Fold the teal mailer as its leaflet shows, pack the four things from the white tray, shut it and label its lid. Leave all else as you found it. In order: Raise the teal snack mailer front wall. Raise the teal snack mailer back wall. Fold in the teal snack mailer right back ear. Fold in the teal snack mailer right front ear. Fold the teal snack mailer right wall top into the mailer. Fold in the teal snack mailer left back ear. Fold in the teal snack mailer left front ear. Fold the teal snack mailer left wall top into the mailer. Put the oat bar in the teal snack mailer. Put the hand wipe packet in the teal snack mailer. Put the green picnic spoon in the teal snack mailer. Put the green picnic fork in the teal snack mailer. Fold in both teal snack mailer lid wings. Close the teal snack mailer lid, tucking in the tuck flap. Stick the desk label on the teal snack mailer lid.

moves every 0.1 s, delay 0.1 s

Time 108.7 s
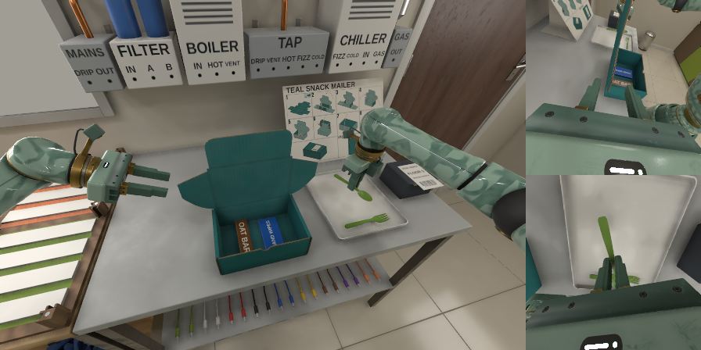C542 R566613359501600507575495566007e608566297 L447585334587545521525497403044e381566252 E486542

R477483461502465498500
R474483461502465498500
R469485464502466498500
R460489470501470498500
R451493476501476498500
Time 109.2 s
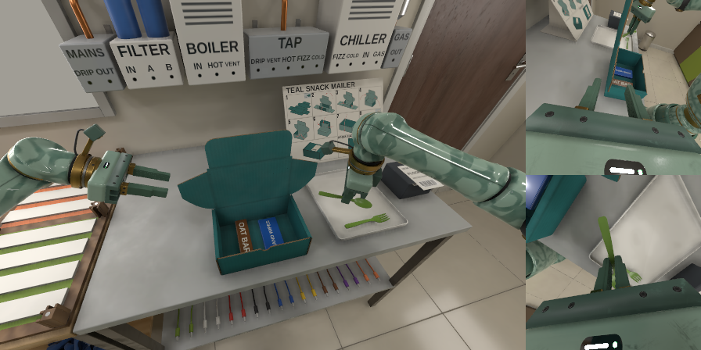C542 R551606340500599512523488597007e611565295 L447585334587545521525496403044e381566252 E486542

R446497483501482499500
R444499487501485499500
R445499489501487499500e458509523
R445499489501487499500e455509520
R444500488501487500500
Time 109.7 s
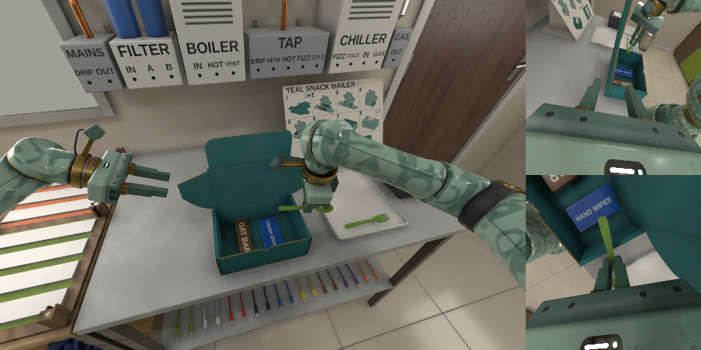C542 R522605333499599514495486599007e590569307 L447585334587545521525496403044e381566252 E486542

R445500489501487500500
R449506490501488500500
R457514493501490500500e460516502
R473526497501494500500e474526493
R490535501e489530486
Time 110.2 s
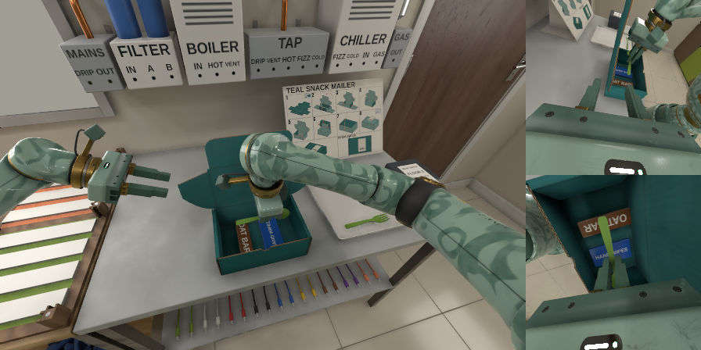C542 R498611329497599515476485596007e569576310 L447585334587545521525496403044e382566252 E486542

R499539503
R501537504
R501529502
R501519501
R501510500
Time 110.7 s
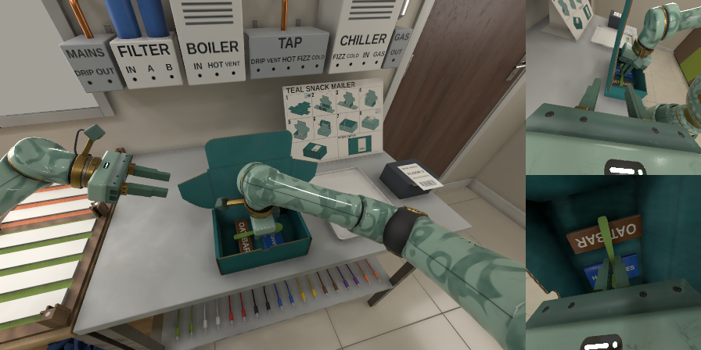C542 R497627330497599515476485596007e568587304 L447585334587545521525496403044e381566252 E486542

hold
hold
hold
R502499500500500500519
R502494500
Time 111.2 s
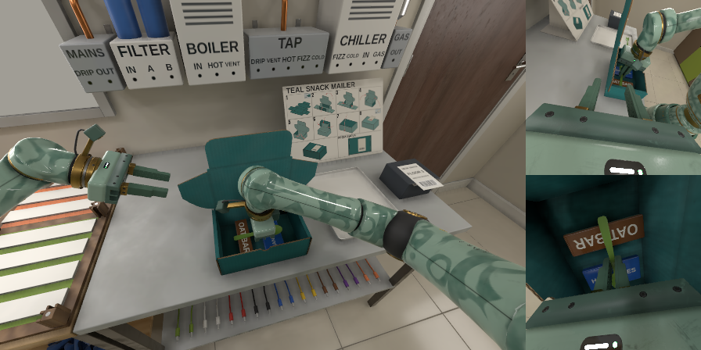C542 R497628330496599515476484596012e568587303 L447585334587545521525496403044e381566252 E486542

R501476498
R502457496
R507449496
R515452497499500499500e513466516
R533469502498500499500e529478505
